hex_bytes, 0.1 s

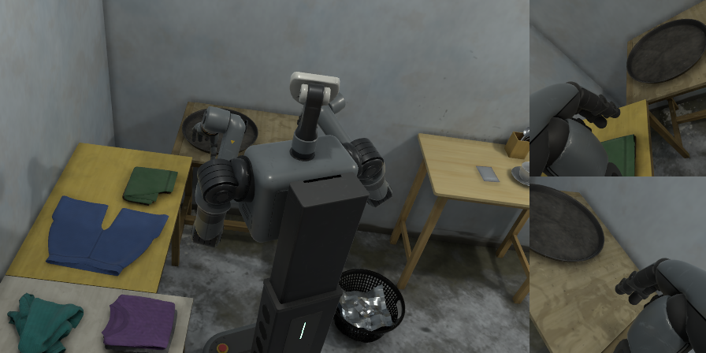R 312 1157 1656, 0 100 0, -36 0 93, 96, tips 17 -13 122, 29 106 123, 6 107 125, -18 107 121. L -65 1095 1402, 0 100 0, 36 0 -93, 96, tips 17 13 122, 29 -106 123, 6 -107 125, -18 -107 121. Base. Camera 1384, 8 65 76, 99 -12 0

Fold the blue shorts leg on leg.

80080080080080080000080080080080080080080080080080080080080080080080080080000080080080080080080080080080080080080097D800800
